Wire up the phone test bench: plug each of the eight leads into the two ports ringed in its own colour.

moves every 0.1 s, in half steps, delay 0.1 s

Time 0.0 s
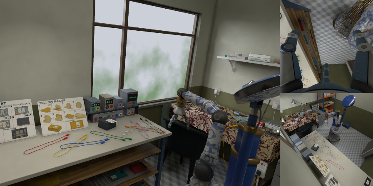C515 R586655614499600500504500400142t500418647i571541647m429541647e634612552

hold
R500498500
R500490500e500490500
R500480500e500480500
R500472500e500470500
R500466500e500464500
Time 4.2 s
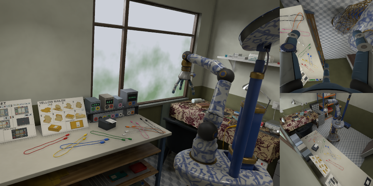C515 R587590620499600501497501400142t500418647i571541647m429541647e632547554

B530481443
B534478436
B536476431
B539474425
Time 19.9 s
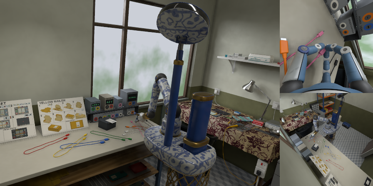C515 R511693721455551574561457567005t500486645i505502642m490506644e551581672

R425480493494494497500
R415484492493492496500
R411490490494492497500
R411498490494492497500t499513493i498500500
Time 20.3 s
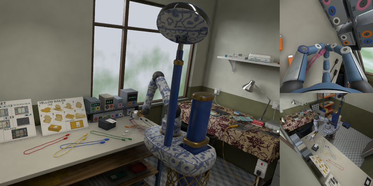C515 R496689719453554570557458571005t500486645i505502642m490506644e544577667

R412510492494492494500
R415516494496492496500
R424520500494494497500
R435520509496496499500
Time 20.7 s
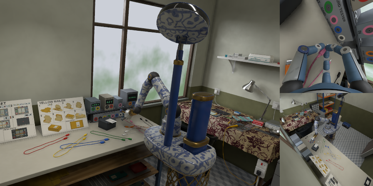C515 R475691717450558564550459576005t500486645i505503642m490506644e534579664

R449516517499496499500t499513493i499500500m512485490
R460510526
R468508533
R470506535
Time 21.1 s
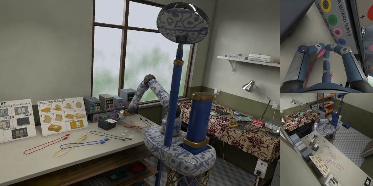C515 R463694721449560562548460578005t500486645i505503642m490506644e528585663

R475504531
R482502524t499514492i500500501
R490500513
hold
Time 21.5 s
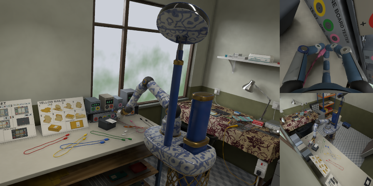C515 R457695727449560562548460578005t500487645i505503642m490506644e526589664

Rt499513493
hold
hold
hold
R496498507501502501500
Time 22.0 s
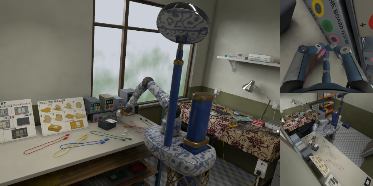C515 R457695728449560562548460578005t500487645i505503643m490506644e525590664

R490494516503502503500
R489492520503502503500
R490492518503502503500
R493496510
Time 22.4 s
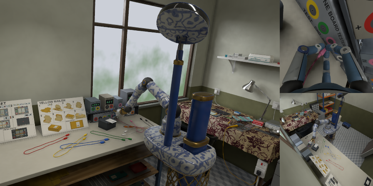C515 R455694730449559563549460577005t500487645i505503643m490506644e525591665

R497498503501502501500
hold
Rt499513492i501500500
Rt499513492
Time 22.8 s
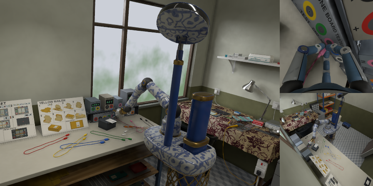C515 R455694732449557564551460576005t500487645i505503643m490506644e524592665

Rt499513493
R499500501
R499500504501498501500
R496502507503498503500
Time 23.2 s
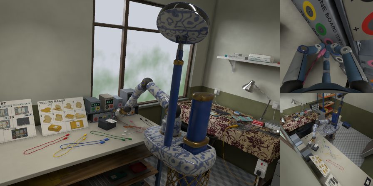C515 R454694732449557564551459576005t500487645i506503642m490506644e524592665

R493502510
R493500510t499513493i501501501
R494498508t499513493
R494500508t499513493
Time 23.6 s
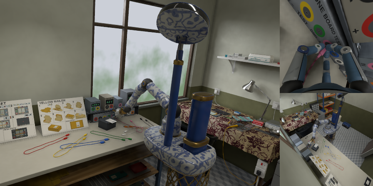C515 R453694734448556565551459576005t500486645i506503642m490506644e524594666

R493500510
hold
R494500508t499513493m511486490
R496500507t499513493
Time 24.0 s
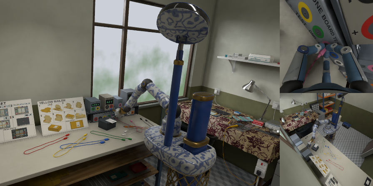C515 R452694735448556564551459576005t500487645i506503642m490506644e524594666

Rt499513493
Rt499513493i502501501
Rt499513493
Rt499513493
R500500500t499513494i502501502
Rt499513494
Rt499513493m512485490
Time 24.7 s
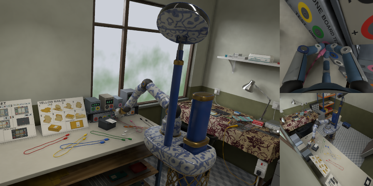C515 R452694735448556565551459576005t500486645i506503643m490506644e524594666

hold
R500500500
Rt499513493
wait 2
Rt499512493m512487490
Rt499506497i501500500m506493496
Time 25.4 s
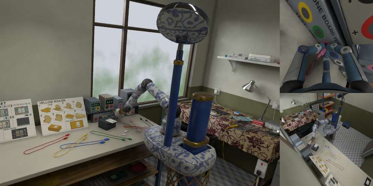C515 R452694735448556565551459576006t500487645i506503643m490506644e524594666

Rt500499500i501500500m500499500
R499500501i501501500m499500500
R497500506t500499500i502501501m498500500
R496500507t500498500i503502501m498500500
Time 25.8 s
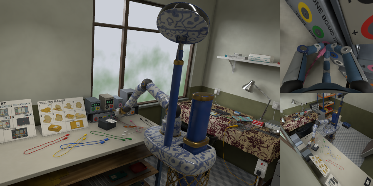C515 R452694735448556565551459576008t500485645i506503643m489508645e524594666

Rm498500500
Ri505503502
R497502503i506504503
R514504483501500501500t500501500i507504503
R538504453507500504500t500498501i511507506m497502502
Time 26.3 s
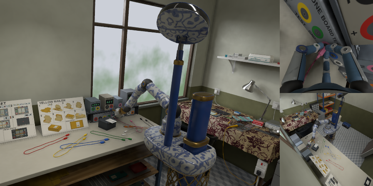C515 R452694735448556565551459576009t500483645i505502641m487508645e524594666

R538502453510500507500t500502501i507504504m501499502
R516504479511500508500t500503501
R500508500511502508500t500504500i501500500m504498500
R499506501511502508500t500505500m505497500
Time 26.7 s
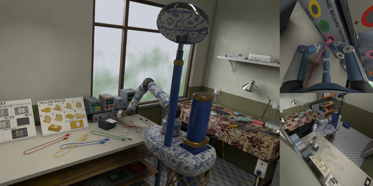C515 R458694728445549568553457573016t500484646i515508647m486508647e527593667

R500502500508500506500t500505500m505497500
R500504500t500501500i496498499m503498499
R499502501501500501500t500506496i489494495m509495494
Rt500512494i482490491m516491490
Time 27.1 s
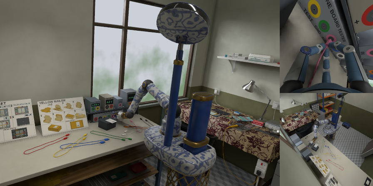C515 R458695728444543571555455570010t500489647i515508646m490506647e526597668

R500498503t500508496i490494495m510494494
R500496503t500509496i489494495m512493493
R497498506t500510495i488493493m514492491
R493498507t500512493i486492491m515491489
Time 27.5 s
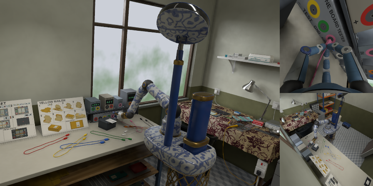C515 R458695728444542571555455570003t500490646i509505645m492505646e526597668

R492498511t500514493i484491490m517490488
R489500514t500514492i484491489m518489487
R487500516
R484502518
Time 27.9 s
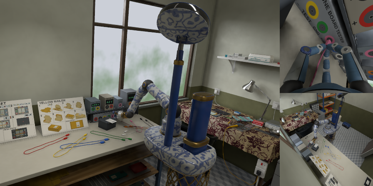C515 R457694729444542571555455570002t500491645i508504644m492505645e526597668

R486502520
R487502518
R487500518
R487502518
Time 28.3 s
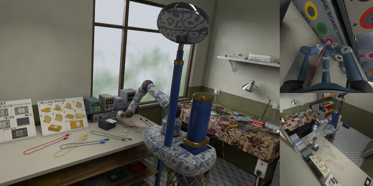C515 R456694730444542571555455570002t500490646i507503643m491503645e525597668

R487502518
hold
hold
R492504514t500514492i487493492m520492489
R494504508t500507495i494497496m512496493
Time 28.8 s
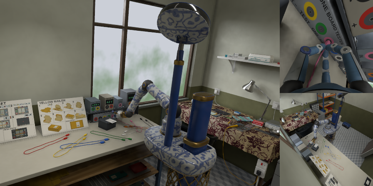C515 R456694730444543571555455570002t500490646i506503642m490503645e525597668

R497504506t500495499i506504501m499504499
R501502501t500488501i513508504m491508502
R508496492t500487502i515509505m489509503
R516490482
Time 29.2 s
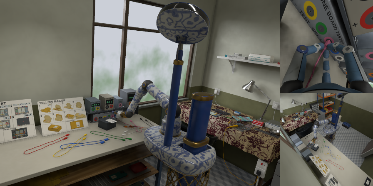C515 R456694730444542571555455570017t500482646i513507645m486508645e526597668

R518484476t500497500i505503501m496503500
R520480475i501501500m499501500
R530470465496498496500t500501500
R538462456490494493500t500499500
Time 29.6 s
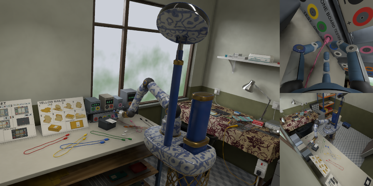C515 R460691725444543571555455570031t500477646i520512647m480512647e527592667

R535460462484488487500t500503499i495497498m505497498
R530466470480482483500t500501500i499499500m501499500
R527474476477480480500
R525478480477480477500
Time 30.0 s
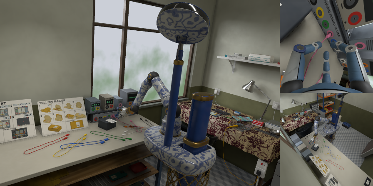C515 R468684717442556560543458580027t500478646i518510646m482511646e535578663

R524482482477482477500
R524484482477482477500
R524488482480480477500
R524492482482480476500
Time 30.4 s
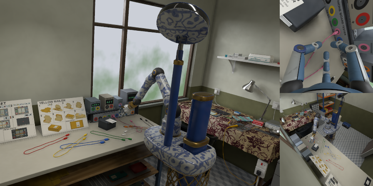C515 R472681713446571544527465590028t500478646i519511647m481511647e543569660

R521494482483480475500
R521494482482480473500
R521498482483480475500
R523500480484480473500
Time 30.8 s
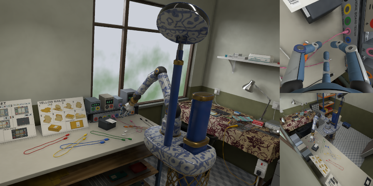C515 R478680707457587525505475597028t500478646i519511647m481511647e548566659

R523502480486482472500
R521502482487482473500
R521504482487480473500
R521504482489480472500
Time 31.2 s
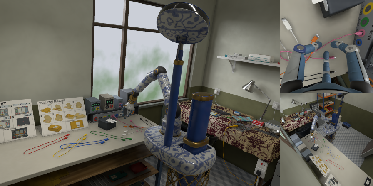C515 R484681703472595511487485598028t500478646i519511647m481511647e547566658

R523506480490482470500
R520510480491484472500
R516522484494486477500
R511534489496490484500
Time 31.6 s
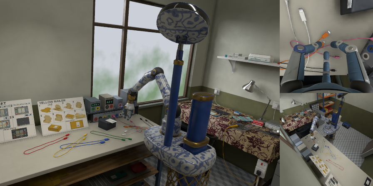C515 R489683699492600502473496596028t500478646i519511647m481511647e542568658

R507536493497494492500
R503532497
R500518500
R500506500501500499500
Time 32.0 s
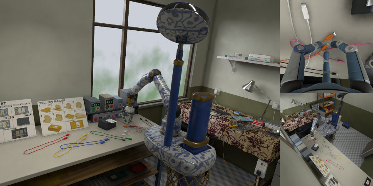C515 R490690697497600500469499595028t500478646i519511647m481511647e538572660

hold
hold
hold
R494510500499496501500
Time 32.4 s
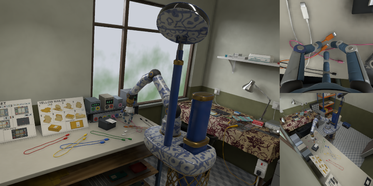C515 R490690697498600501469499595028t500478646i519511647m481511647e537573660

R489520500499492501500
R486528500500492500500
R484528499501492501500
R484526499501492501500
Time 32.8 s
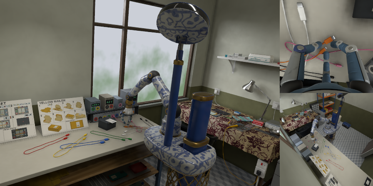C515 R488694697498600500465499594028t500478646i519511647m481511647e536576662

R489524500500492500500
R493520501
R497516500
R500512500e503510508
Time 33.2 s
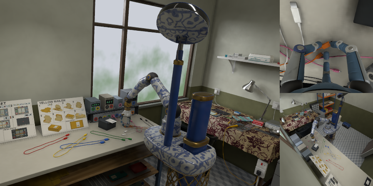C515 R485699697498600500460499592028t500478646i519511647m481511647e533580663

R500512500
hold
Ri500501500
R501502499
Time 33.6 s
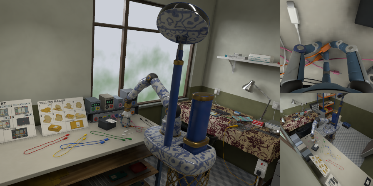C515 R485702697497600500460499592028t500478646i519511646m481511647e533582664

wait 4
R501504501
hold
hold
Rt500502500i499499501m502499500
Rt500504500i497498500m503498500
R501504499t500504500
Rt500501499i498499499m502499499
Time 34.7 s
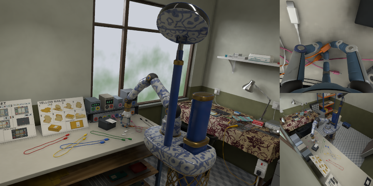C515 R485702698497600500460498592026t500479646i519510646m482510647e533582665

Rt500504498i493497497m506497497
Rt500505498i492496497m507496497
hold
Rt500503499
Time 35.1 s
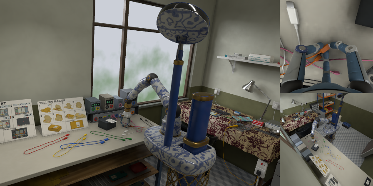C515 R485702697497600500460499592020t500482645i517510645m486508645e533582664

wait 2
R503502500500500503500
R504500499501500516500
R507500499503500531500
R507498499504500538500
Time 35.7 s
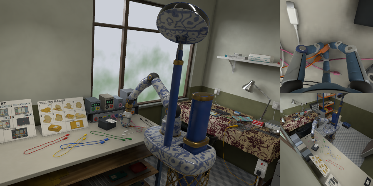C515 R485702697489599501460495592018t500483645i516509645m486508645e536581665

R506498500504500538500
R506500500503500540500i499499500m504496498
R507500499503500540500
R506500500504500541500
